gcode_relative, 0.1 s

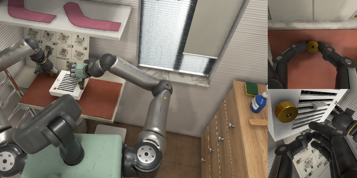R 573 135 145, 47 64 -61, -31 77 56, 0, tips 0 -8 144, 23 2 146, 0 6 147, -23 2 146. L 666 324 29, 25 -3 -97, -26 -97 -4, 19, tips 0 20 145, 23 -98 133, 0 -17 146, -23 -98 133. Base. Camera -184 -181 944, 63 -1 -77, 2 -100 2

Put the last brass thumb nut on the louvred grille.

T2 G91 G1 X-5.7 Y-1.0 Z9.2 A0.1 B0.3 C1.9 S4.5
T2 M100 (index) 0.0 2.0 1.7
T2 M100 (middle) 0.0 -1.4 0.9
T2 M100 (ring) 0.0 2.1 1.7
